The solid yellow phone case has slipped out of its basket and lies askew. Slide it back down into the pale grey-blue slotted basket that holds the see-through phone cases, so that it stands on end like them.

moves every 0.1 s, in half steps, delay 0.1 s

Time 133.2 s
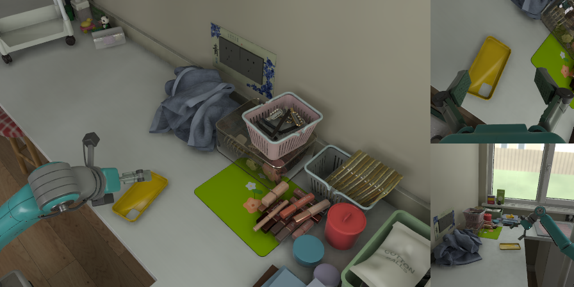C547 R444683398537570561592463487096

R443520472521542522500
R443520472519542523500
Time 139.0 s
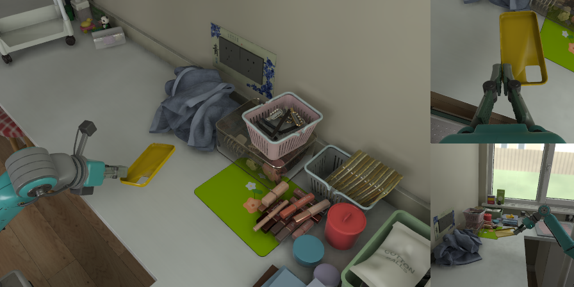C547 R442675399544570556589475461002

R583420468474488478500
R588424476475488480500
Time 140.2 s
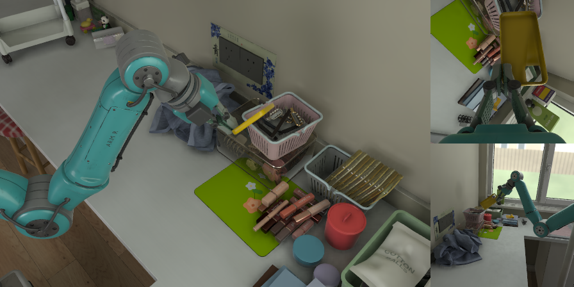C547 R507633393555581522579441519002

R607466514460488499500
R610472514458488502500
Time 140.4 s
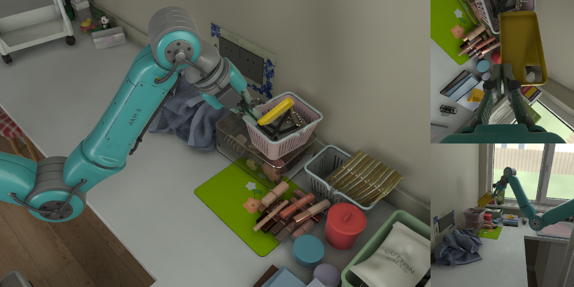C547 R519629395554583512578445531002

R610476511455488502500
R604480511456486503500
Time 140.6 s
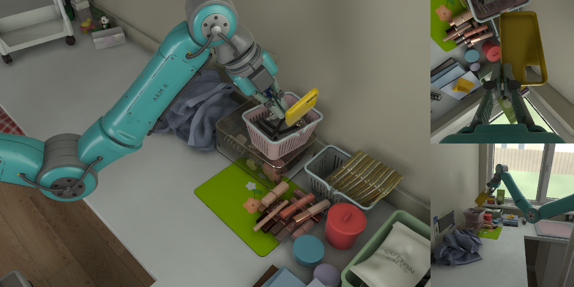C547 R532627396552585501577453543002

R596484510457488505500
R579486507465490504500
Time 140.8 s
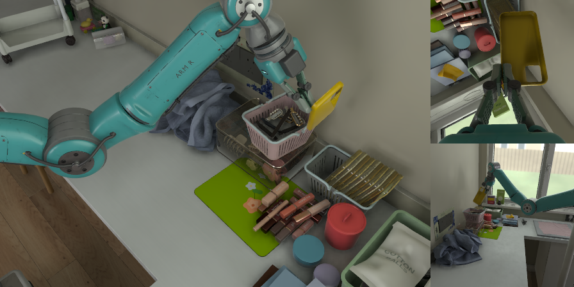C547 R544625396550586489576463554002

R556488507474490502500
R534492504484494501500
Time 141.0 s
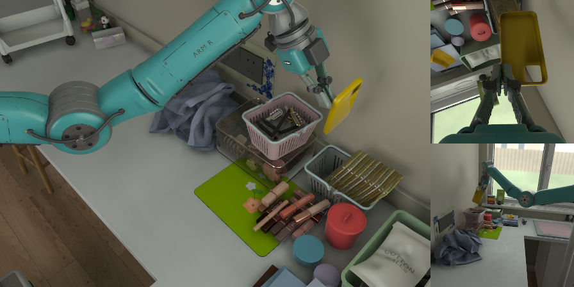C547 R552623397548585480574472561002

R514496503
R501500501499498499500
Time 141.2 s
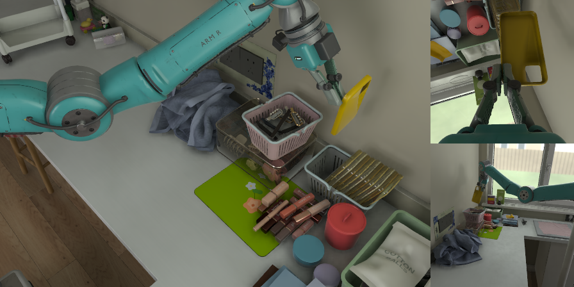C547 R555622398548585477574476563002

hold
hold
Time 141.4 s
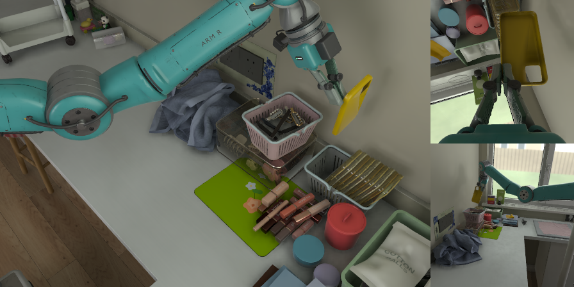C547 R555623398549584477573475564002

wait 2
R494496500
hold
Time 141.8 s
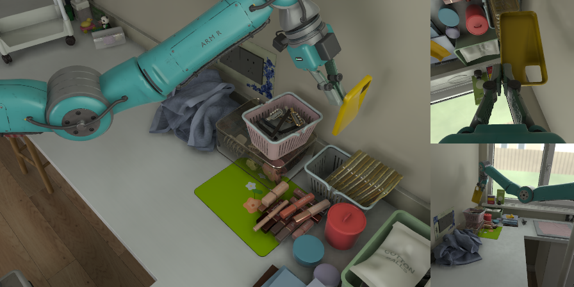C547 R555623398549584477573475564002

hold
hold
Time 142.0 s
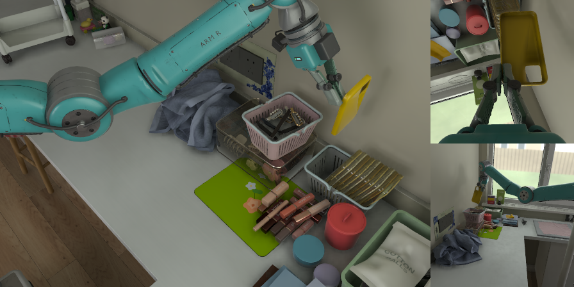C547 R555623398549584477573475564002

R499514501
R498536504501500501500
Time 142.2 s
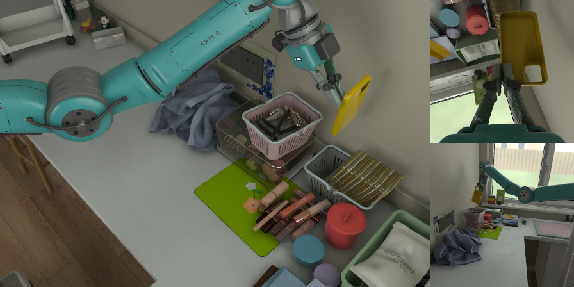C547 R555623398549584477573475564002

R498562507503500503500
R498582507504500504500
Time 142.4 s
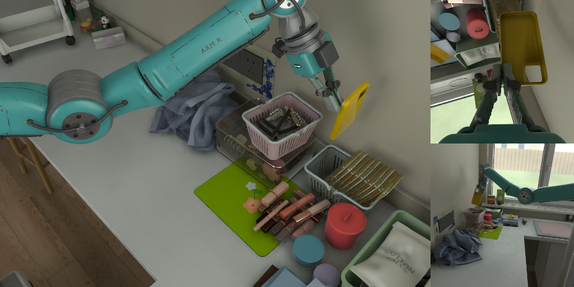C547 R555629399548585478573476564002

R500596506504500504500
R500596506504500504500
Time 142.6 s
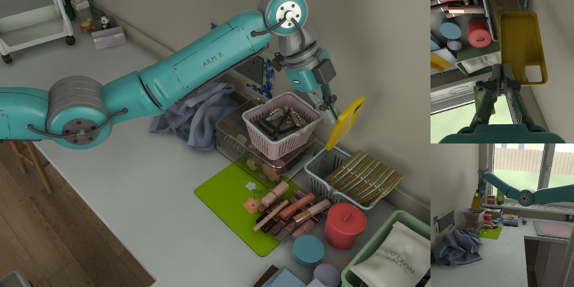C547 R555639399546586479574476563002

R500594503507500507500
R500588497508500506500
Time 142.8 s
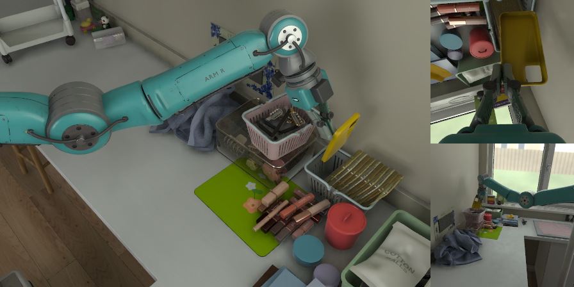C547 R555651400544588480574477563002

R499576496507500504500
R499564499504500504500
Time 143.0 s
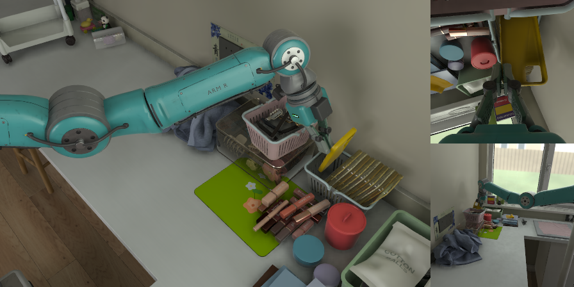C547 R556661400542589483575477562002

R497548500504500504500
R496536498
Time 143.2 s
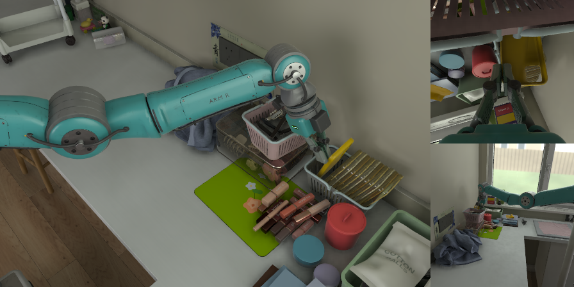C547 R556667400540590484575477562002

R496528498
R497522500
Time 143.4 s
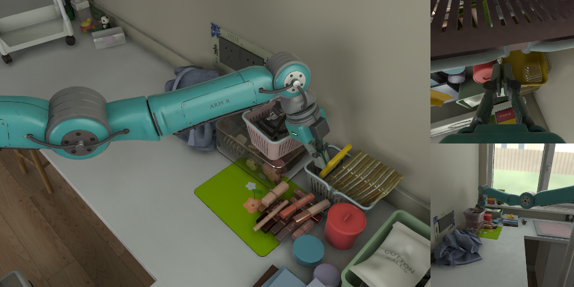C547 R556671400540591485576477561002

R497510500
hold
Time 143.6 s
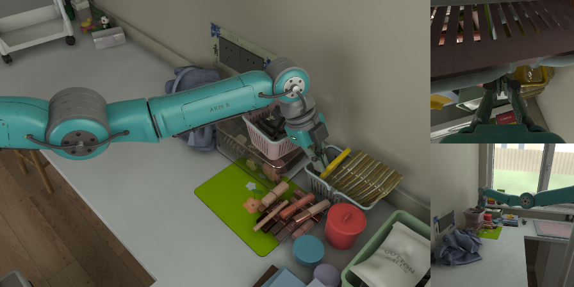C547 R556674400540591485576477561002

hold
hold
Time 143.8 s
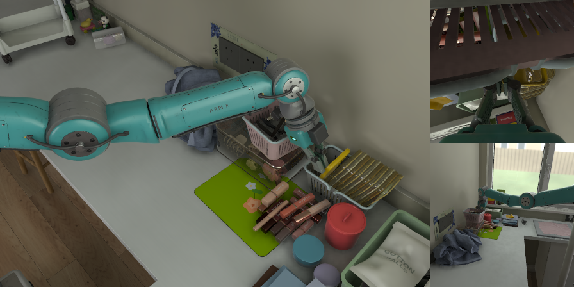C547 R556674400540590485576477561002

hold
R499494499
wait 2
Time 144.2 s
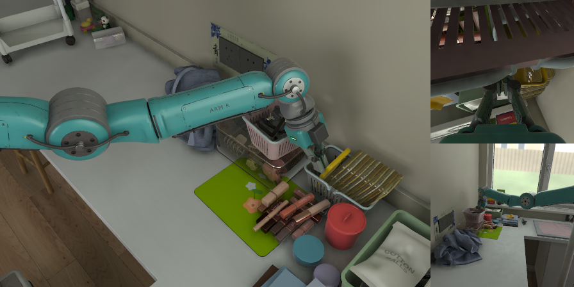C547 R556674400540590485576477561002

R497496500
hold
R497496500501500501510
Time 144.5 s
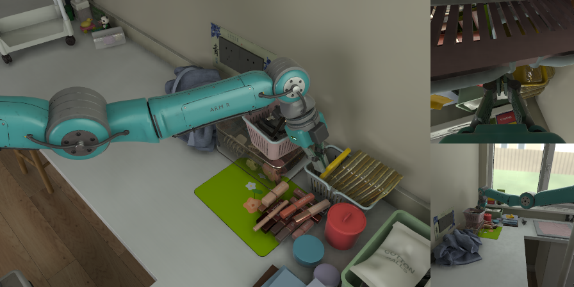C547 R556674400540590485576477561002

hold
hold
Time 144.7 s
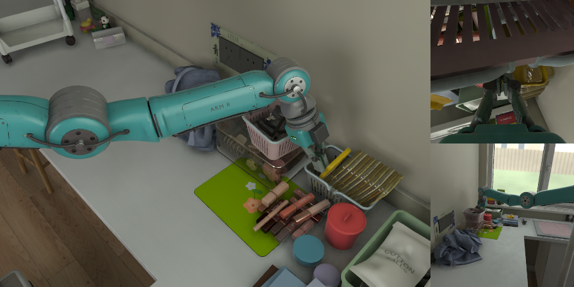C547 R556674400539591485576477561003

hold
R497496500501498499500
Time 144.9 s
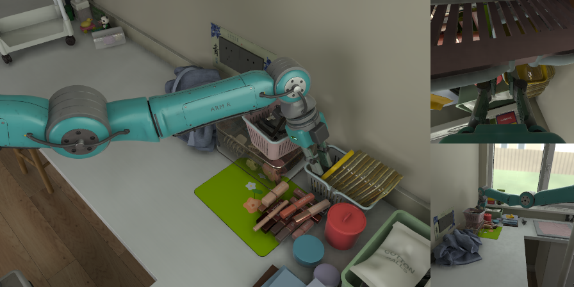C547 R556674400539591485576477561016

R503494503503490497500
R511494506506482497500
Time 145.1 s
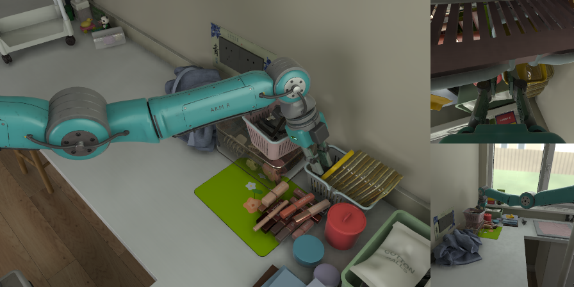C547 R556673400540591486575477562016

R517494509509478497500
R518492510510476496500
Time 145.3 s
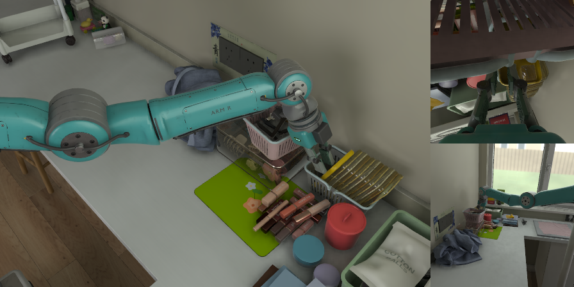C547 R558673401542591492569474567016

R517492509510476496500
R511490506507480496508
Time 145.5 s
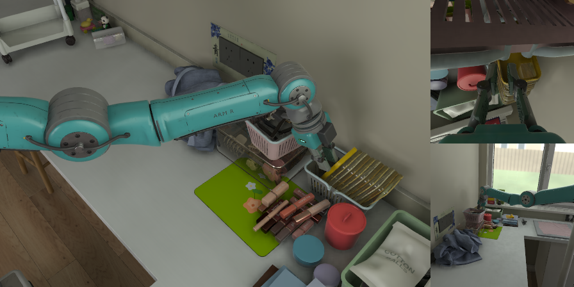C547 R560673402543590499562471573016

R500478503504488496500
R486462500503496497540
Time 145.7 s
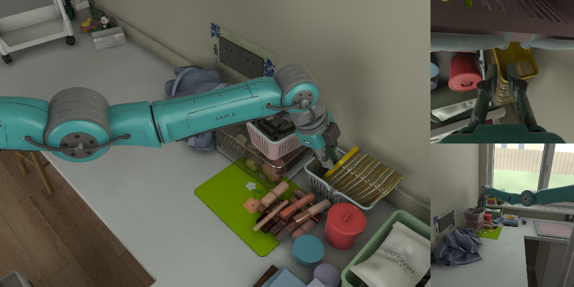C547 R561672403544590504557468576016

R476442492502498493540
R469430488503498489540
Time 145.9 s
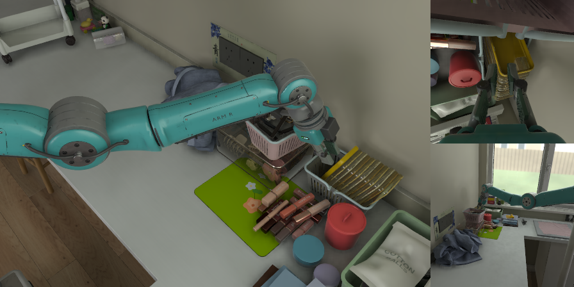C547 R560667402546589505556467576020

R468424484506500480540
R468420481506500472540
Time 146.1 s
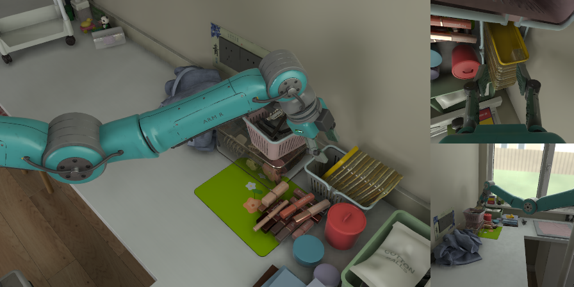C547 R556659401551586507553463576054

R469428480506500472540
R478444483505500479500
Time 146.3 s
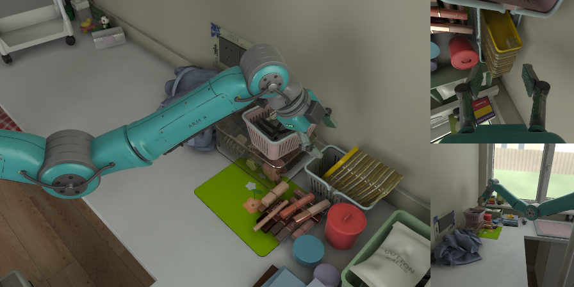C547 R553650399560580509548455575070

R487466490505500487500
R496484496
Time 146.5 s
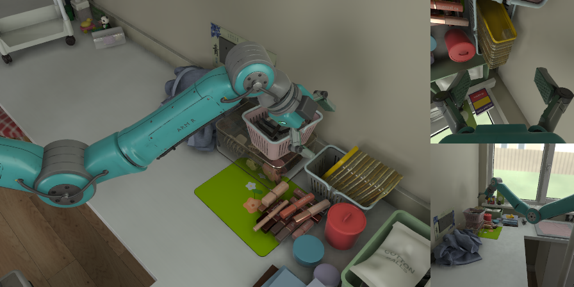C547 R551645397565575510545451574096

hold
hold
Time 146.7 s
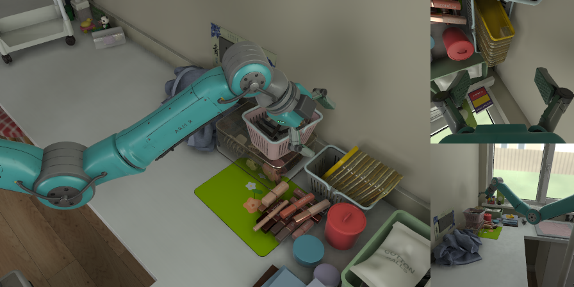C547 R551644397566574511545449574096

hold
R497496500
